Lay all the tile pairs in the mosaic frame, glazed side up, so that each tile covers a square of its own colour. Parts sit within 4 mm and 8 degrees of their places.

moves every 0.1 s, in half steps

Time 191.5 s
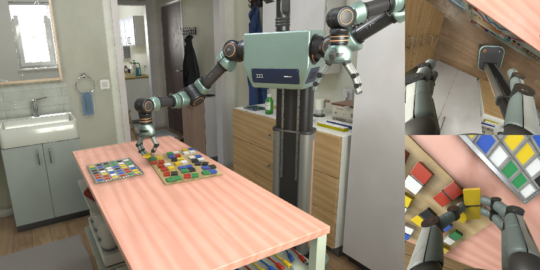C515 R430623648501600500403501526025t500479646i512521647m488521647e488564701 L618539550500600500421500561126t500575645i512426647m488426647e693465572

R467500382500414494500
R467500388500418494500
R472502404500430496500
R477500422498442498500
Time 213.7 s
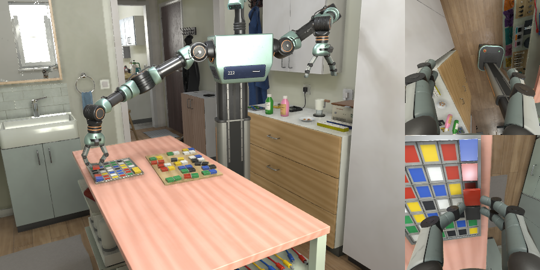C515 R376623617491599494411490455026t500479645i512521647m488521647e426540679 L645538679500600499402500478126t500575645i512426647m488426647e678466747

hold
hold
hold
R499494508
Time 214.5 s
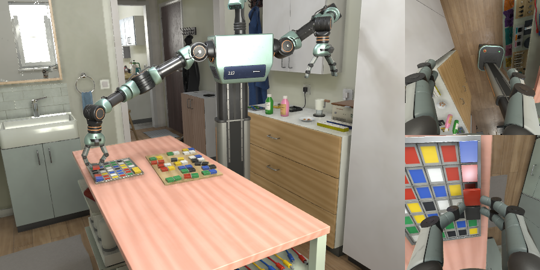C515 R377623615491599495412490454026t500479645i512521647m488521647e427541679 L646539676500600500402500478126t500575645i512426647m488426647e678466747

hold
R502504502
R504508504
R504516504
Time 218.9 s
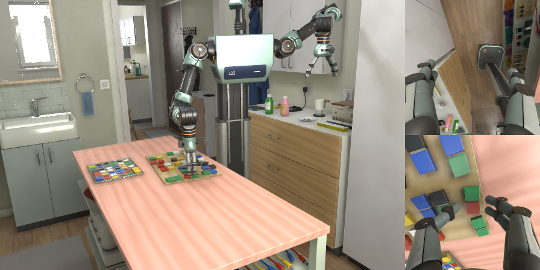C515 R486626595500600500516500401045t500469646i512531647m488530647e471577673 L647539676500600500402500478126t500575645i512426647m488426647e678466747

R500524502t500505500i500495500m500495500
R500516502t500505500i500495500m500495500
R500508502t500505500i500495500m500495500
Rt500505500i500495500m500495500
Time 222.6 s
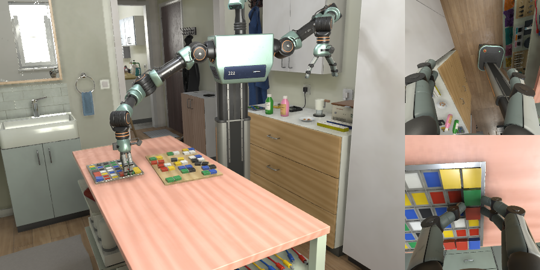C515 R413630609503600496547495412025t500479645i512522646m488521647e427545685 L646539676500600500402500478126t500575645i512426647m488426647e678466747

R500498502t500504499i500496499m500496499
Rt500501500i500499500m500499500
R500494500t500499500i500502500m500502500
R500488500t500497500i500503500m500503500
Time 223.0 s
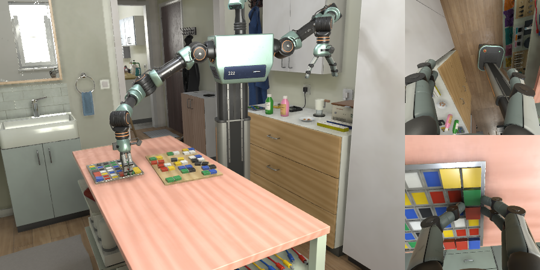C515 R413629609503600496547495412028t500477646i512523647m488523647e427545685 L646539676500600500402500478126t500575645i512426647m488426647e678466747

R502480502t500496500i500504500m500504500
R508476504t500492500i500507500m500507500
R529474510500502502500i500505500
R559474514502504502500
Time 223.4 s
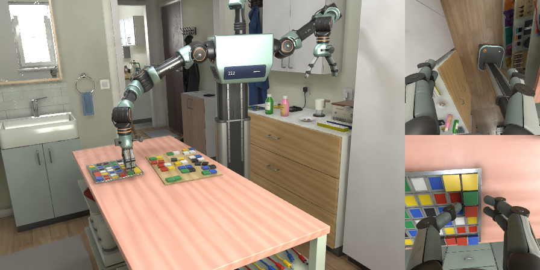C515 R417625610502600496546495411042t500470646i512529647m488529647e424540687 L646539676500600500402500478126t500575645i512426647m488426647e678466747

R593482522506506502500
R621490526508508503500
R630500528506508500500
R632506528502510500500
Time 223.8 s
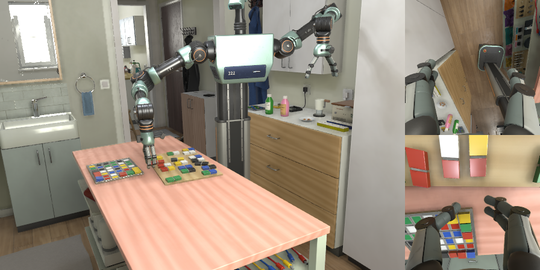C515 R441624615500600500541500409044t500469646i512529647m488530647e424541689 L646539676500600500402500478126t500575645i512426647m488426647e678465747

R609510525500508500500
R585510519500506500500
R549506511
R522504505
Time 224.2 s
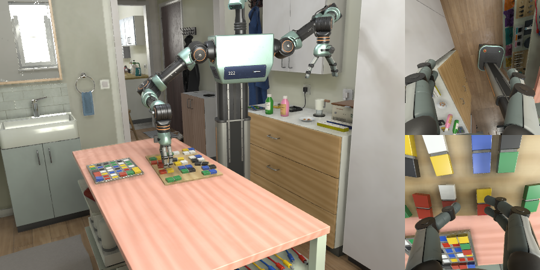C515 R456626618500600500538500407044t500469646i512529647m488530647e431554693 L646539676500600500402500478126t500575645i512426647m488426647e678466747

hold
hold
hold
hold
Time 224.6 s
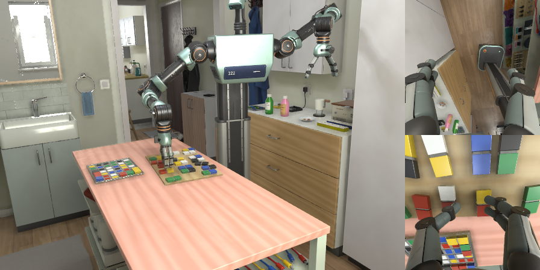C515 R456626618500600500538500407044t500469646i512529647m488530647e431554693 L646539676500600500402500478126t500575645i512426647m488426647e678466747

R501498484t500499500i500502500m500501500
R500498468
R502498468
R501498480500498500500
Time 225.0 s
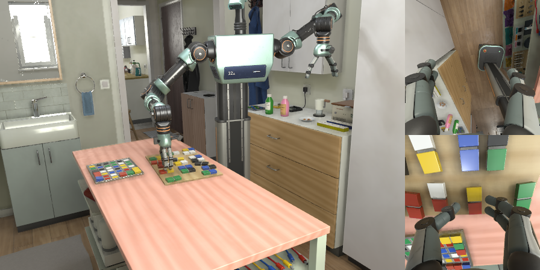C515 R457626613500600500538500407045t500468646i512531647m488531647e435559690 L646539676500600500402500478126t500575645i512426647m488426647e678466747

hold
hold
hold
R500498502
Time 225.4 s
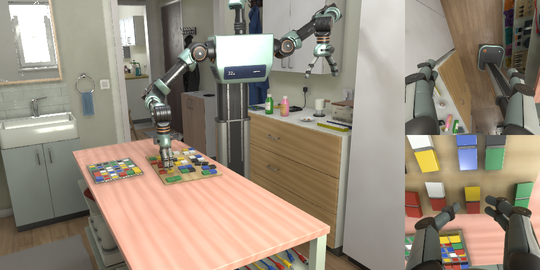C515 R457626612500600500538500408046t500468646i512531647m488531647e436560689 L646539676500600500402500478126t500575645i512426647m488426647e678466747

hold
R498500500
hold
hold
hold
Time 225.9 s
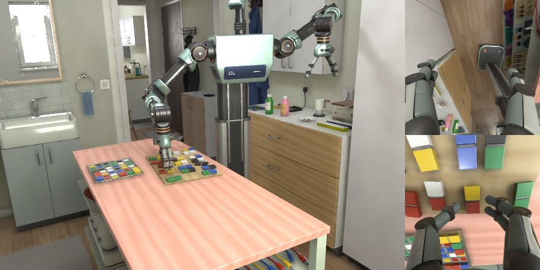C515 R456626612500600500538500408046t500468646i512531647m488531647e436560689 L646539676500600500402500478126t500575645i512426647m488426647e678466747

R502510502t500506500i500495500m500494500
R504520502
R502520502t500506500i500495500m500494500
R500514502t500506500i500495500m500494500
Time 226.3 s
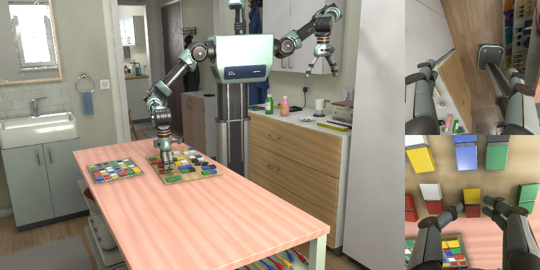C515 R457630612500600500538500408034t500474646i512526647m488525647e439562689 L646539676500600500402500478126t500575645i512426647m488426647e678466747

Rt500506500i500495500m500494500
R500502502t500506500i500495500m500494500
Rt500501499i500495500m500497499
Rt500502499i500499500
R500498502t500506498i500498499m500495498
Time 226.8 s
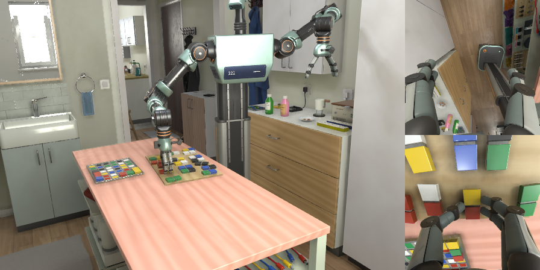C515 R457630612500600500539500408028t500477646i512522647m488521647e439563689 L646539676500600500402500478126t500575645i512426647m488426647e678466747

R500494502t500510497i500496498m500493498
R500488502t500512497i500494498m500492498
R498480502t500510497
R490474499m500491498
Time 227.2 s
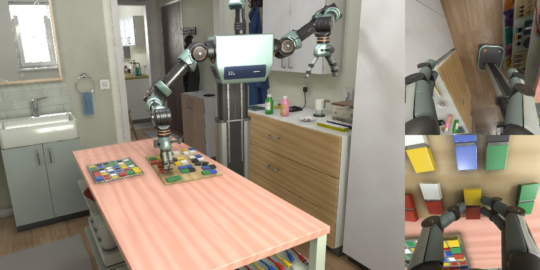C515 R457628612500600500538500408025t500479646i512522646m488521647e438562689 L646539676500600500402500478126t500575645i512426647m488426647e678466747

R474472496
R440476492
R411482486500498500500
R391488483500496500500
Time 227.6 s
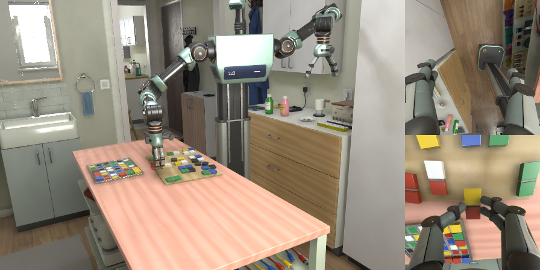C515 R445624610500600500539500408025t500479646i512522646m488521647e431553687 L646539676500600500402500478126t500575645i512426647m488426647e678466747

R383494481500494500500
R379498480498494498500
R381500480494496498500
R381500480494496500500
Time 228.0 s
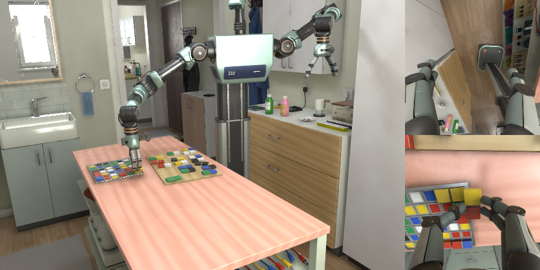C515 R421624605502600499542498409025t500479646i512522646m488521647e428546683 L646539676500600500402500478126t500575645i512426647m488426647e678466747

R381500480494496500500
R403502486494496500500
R427502489496496500500
R458502495
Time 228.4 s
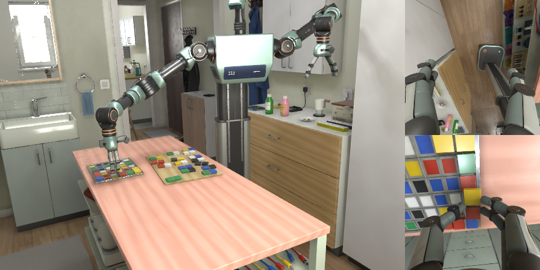C515 R399625602503600495545494411025t500479646i512522646m488521647e432547674 L646539676500600500402500478126t500575645i512426647m488426647e678466747

R484502499
hold
hold
hold
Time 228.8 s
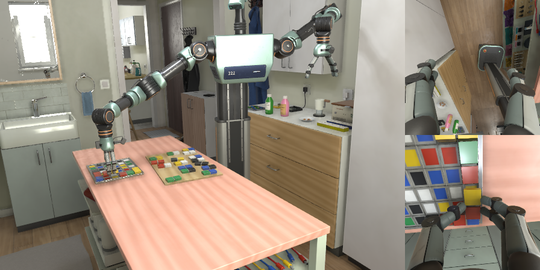C515 R397625601503600495545494411025t500479646i512522646m488521647e433547671 L646539676500600500402500478126t500575645i512426647m488426647e678466747

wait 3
R502496502
hold
hold
R502496502
hold
hold
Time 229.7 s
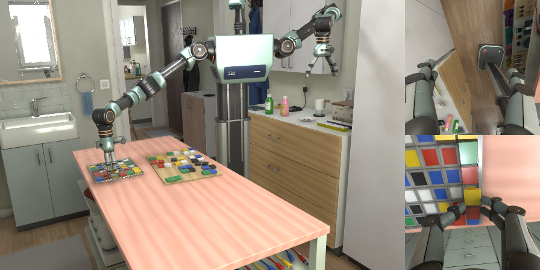C515 R397625601503600495545495411025t500479646i512522646m488521647e433547672 L646539676500600500402500478126t500575645i512426647m488426647e678466747

R502508502500498500500
R502520502500496500500
R504522502
R502514502
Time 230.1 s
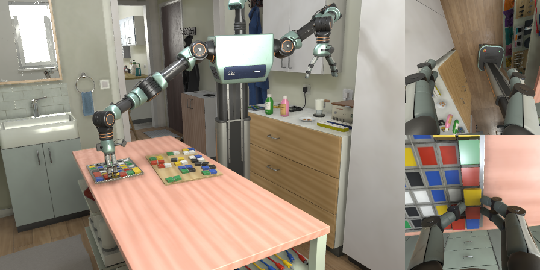C515 R398628601503600496547495412025t500479646i512522646m488521647e435548670 L646539676500600500402500478126t500575645i512426647m488426647e678466747

R502506502
hold
R500498504
hold
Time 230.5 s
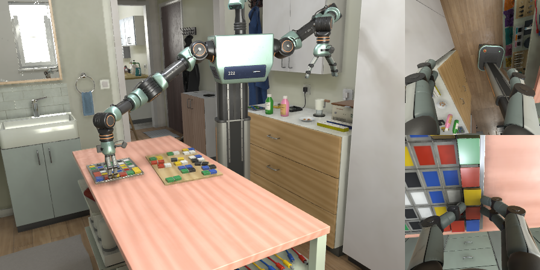C515 R398630601503600495547495412025t500479646i512522646m488521647e436549669 L646539676500600500402500478126t500575645i512426647m488426647e678466747

Rt500507498i500495499m500493498
R500498502t500502499i500498499m500498499
R500500502t500499500i500501500m500501500
R500496502t500498500i500502500m500502500
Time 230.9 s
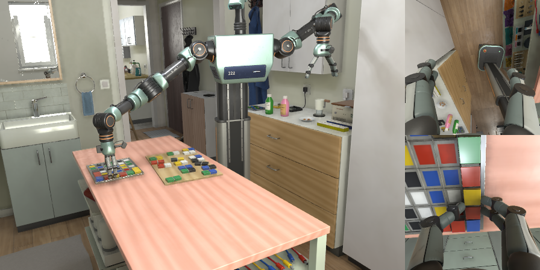C515 R398630601503600496547495412028t500478646i512523646m488522647e436549669 L646539676500600500402500478126t500575645i512426647m488426647e678466747

R502490502t500497500i500504500m500503500
R502480504t500496500i500505500m500504500
R508474504t500488500i500512500m500511500
R532472506500504500500i500508500m500510499
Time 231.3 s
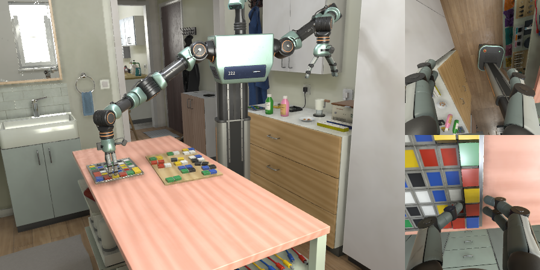C515 R399626601503600495547495412043t500470646i512530647m488529647e434548671 L646539676500600500402500478126t500575645i512426647m488426647e678466747

R561474510502508502500
R601480514504512502500i500502500
R627488518506514500500m500501500
R645494519506516500500
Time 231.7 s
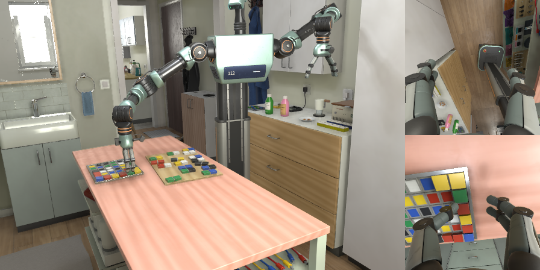C515 R420623604501600499539498408052t500465646i512534646m488534646e429546682 L646539676500600500402500478126t500575645i512426647m488426647e678466747

R645498519504516500500
R647500519502516500500
R647502519500518500500
R623500516500516500500
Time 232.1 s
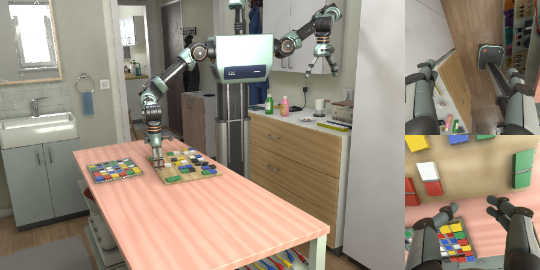C515 R450624608499600500527500404052t500465646i512534646m488534647e434555686 L646539676500600500402500478126t500575645i512426647m488426647e678465747

R593500512500512498500
R560500508
R524502506
R506500502
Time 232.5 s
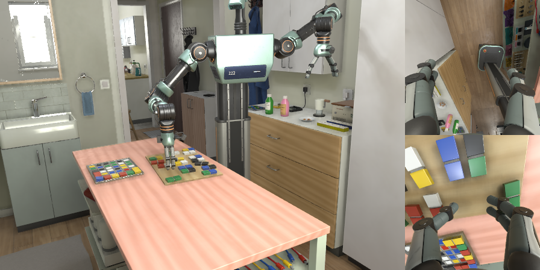C515 R461624610500600500523500403052t500465646i512534646m488534647e440563687 L647539676500600500402500478126t500575645i512426647m488426647e678466747

hold
hold
hold
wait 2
R498500502
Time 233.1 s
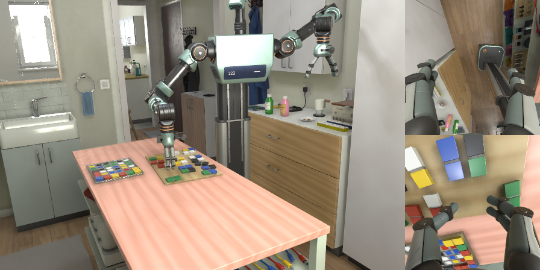C515 R461624609500600500524500403052t500465646i512534646m488534647e440563687 L646539676500600500402500478126t500575645i512426647m488426647e678466747

hold
hold
hold
B497499501
B487495505
